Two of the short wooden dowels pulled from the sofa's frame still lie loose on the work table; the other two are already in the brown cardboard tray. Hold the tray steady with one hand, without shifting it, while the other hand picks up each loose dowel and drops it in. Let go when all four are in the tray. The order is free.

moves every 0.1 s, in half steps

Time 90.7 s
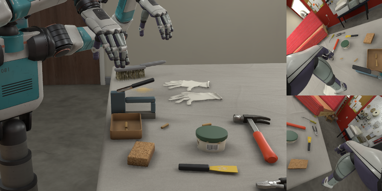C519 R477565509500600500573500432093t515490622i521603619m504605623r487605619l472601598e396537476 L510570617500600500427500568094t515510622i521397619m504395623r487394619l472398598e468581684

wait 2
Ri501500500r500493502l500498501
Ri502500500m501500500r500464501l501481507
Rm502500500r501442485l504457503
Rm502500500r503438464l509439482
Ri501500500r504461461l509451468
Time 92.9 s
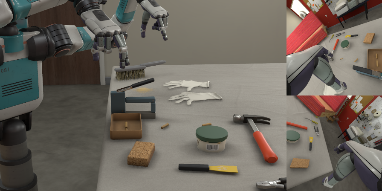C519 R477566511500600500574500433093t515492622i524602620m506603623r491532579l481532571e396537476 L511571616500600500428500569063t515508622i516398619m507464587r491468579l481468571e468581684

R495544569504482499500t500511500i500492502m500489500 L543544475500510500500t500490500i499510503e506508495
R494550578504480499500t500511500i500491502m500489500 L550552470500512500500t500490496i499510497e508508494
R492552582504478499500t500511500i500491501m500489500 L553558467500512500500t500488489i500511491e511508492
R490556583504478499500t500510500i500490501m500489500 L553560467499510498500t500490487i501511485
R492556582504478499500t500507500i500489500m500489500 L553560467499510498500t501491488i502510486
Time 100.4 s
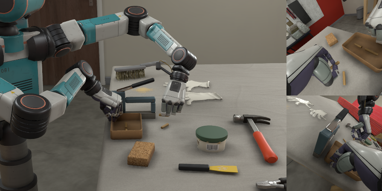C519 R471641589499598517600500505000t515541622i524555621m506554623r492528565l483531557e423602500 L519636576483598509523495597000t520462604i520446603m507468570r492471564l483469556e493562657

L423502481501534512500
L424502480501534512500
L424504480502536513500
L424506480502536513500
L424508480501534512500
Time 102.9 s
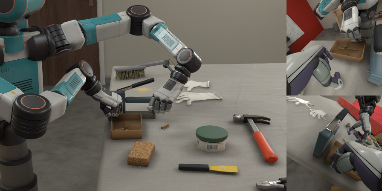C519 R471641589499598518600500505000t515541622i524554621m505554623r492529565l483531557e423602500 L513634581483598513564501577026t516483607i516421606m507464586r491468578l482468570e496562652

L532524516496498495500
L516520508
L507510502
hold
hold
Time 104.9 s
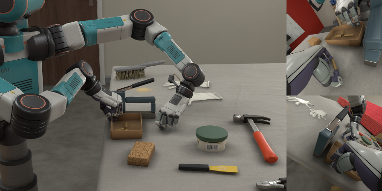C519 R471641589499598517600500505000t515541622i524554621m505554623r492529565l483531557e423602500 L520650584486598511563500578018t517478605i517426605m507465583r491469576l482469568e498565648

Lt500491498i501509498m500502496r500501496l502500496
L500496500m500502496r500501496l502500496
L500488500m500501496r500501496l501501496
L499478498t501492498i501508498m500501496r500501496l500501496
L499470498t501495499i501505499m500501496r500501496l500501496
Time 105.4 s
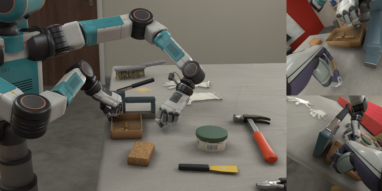C519 R471641589499598517600500505000t515541622i524554621m505554623r492529565l483531557e423602500 L520646583486598511563500578017t517478605i517426605m507468577r492471571l484470561e498565649

L500466500t501496499i501504499m500501496r500501496l500500498
L498462501m500500497r500500496l500499499
L498470501m500499498l500499501
L500486500
hold
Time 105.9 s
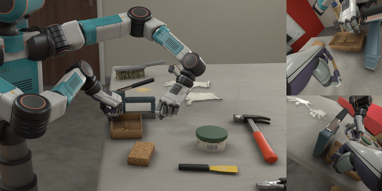C519 R471641589499598517600500505000t515541622i524554621m505554623r492529565l483531557e423602500 L520640584486598511563500578017t517478605i517425605m507467573r492471567l483469559e496563651

hold
hold
L486486495501496502500
L470474490504494505500e493488510
L448474481505490506500
L429480473507488510500
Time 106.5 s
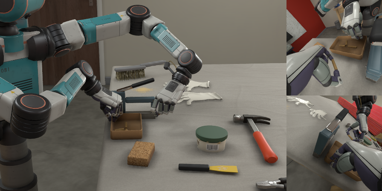C519 R471641589499598517600500505000t515541622i524554621m505554623r492529565l483531557e423602500 L513636581483598512559500581017t517478605i517425605m507467573r492471567l483469559e495561654

L418490472507486512500
L417498470507484512500i500505498r500499498
L424504472507486512500
L437508477506490511500t500496499i500504498r500500498l501500500
L458514484504494505500t500499500i500501500r500501500l501500500
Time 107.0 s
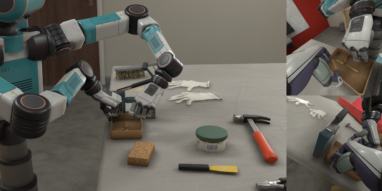C519 R471641589499598517600500505000t515541622i524554621m505554623r492529565l483531557e423602500 L494635575472595516549500587017t517478605i517426605m507467573r492470567l483469559e494561655

L477520493501496502500t500501500i500499500l500500501
L490514497l500500501
Lt500501501i501499500
Lt500501501
Lt499503502i500497500
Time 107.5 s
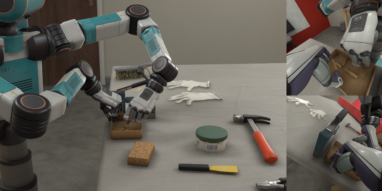C519 R471641589499598517600500505000t515541622i524554621m505554623r492529565l483531557e423602500 L489638573470594516547500588020t517480606i517423605m507467573r492471568l483469559e494561655

Lt499505502i499496502m500499504r500499503l500500502
Lt499504501i499497501m500498508r499499506l500499506
Lm500497509r499499506l500500505
Lm500498508r499498506l500500506
Rt501512496i499496499m500494497l501500500 L500496500m499498506r500499503l500500505
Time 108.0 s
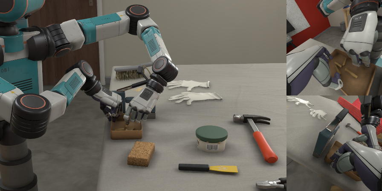C519 R471641589499598517600500505000t515541622i524554621m505554623r492529565l483531557e423602500 L489638573470594516547500588027t516484607i516420607m507465582r491470574l482469565e494561655

Rt500504499i500499500m500498499r500500499l501500500 L500482500r500499503
Rt500499500i500501500m500501500r500500501l500500501 L500464500m500499503
Rr499500500l500500501 L506446501l500499502
Rt500499499i500501500r499500500 L514432499m500500501r500500501l500499502
Rm500501500r500500499 L532428496
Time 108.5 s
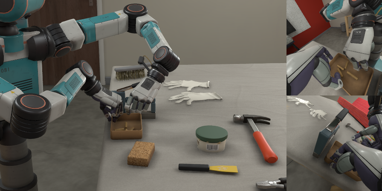C519 R471641589499598517600500505002t514539623i524556621m505555623r492529566l483531557e423602500 L491627573470594516547500588028t516484607i516420607m506464587r491469578l482469569e492560657

R498498501t500497500i500503501m500503500 L546430495l500499502
R500484500t500493500i500506501m500508500r500500503l500500502 L555438493
R500464500t500499500i500502500m500502500 L556448495
R498446497t501497500i500503501m501503500r499502506l500501508 L549460495
R494436489t501496500i500505501m501505500r499502506l500500506 L539472495
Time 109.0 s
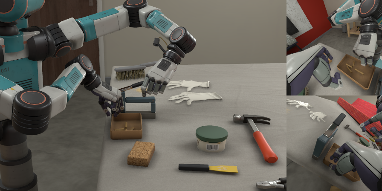C519 R471636589499598518600500505010t514535622i524560622m505560623r492529568l483531559e424598500 L504612571470594516547500588028t516484607i516420606m506464587r491469579l482468570e494553652

R492428473t500492500i500509501m501509500r499502505l500501509e503430470 L522484496
R489428458t500489500i500510500m500511500r500501503e495394454
R485434451t500489500i500511500m500511500r500501503l500501505e482386446
R485446451t500488500i500512500m500511500r500500502e471416449 L498500501
R486458455t500491500i500509499m500508500r500500502
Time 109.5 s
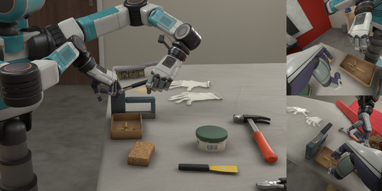C519 R468616578499598518600500505039t515521622i524575624m506575623r491532577l482531569e421575488 L508610571470594516547500588028t516484607i516420606m506464587r491469579l482468570e495552650

R488470464l500501502
R494484479
hold
hold
R498500501
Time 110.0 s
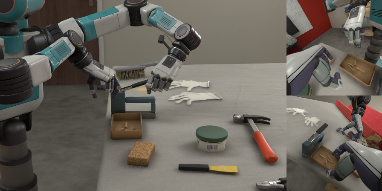C519 R466612573499598518600500505049t515516622i524580623m506580623r491531578l482532570e417572484 L508610571470594516547500588028t516484607i516420606m506464587r491469579l482468570e495552650

hold
hold
hold
hold
hold
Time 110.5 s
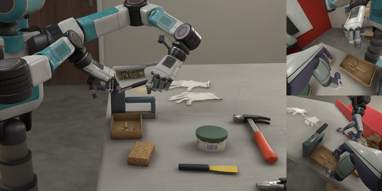C519 R466613573499598518600500505050t515516622i524580623m506580623r491531578l482532570e417572484 L508610571470594516547500588028t516484607i516420606m506464587r491469579l482468570e495552650

hold
hold
hold
hold
hold
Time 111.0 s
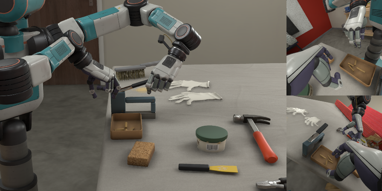C519 R466613573499598518600500505050t515516622i524580623m506580623r491531578l482532570e417572484 L508610571470594516547500588028t516484607i516420606m506464587r491469579l482468570e495552650

done
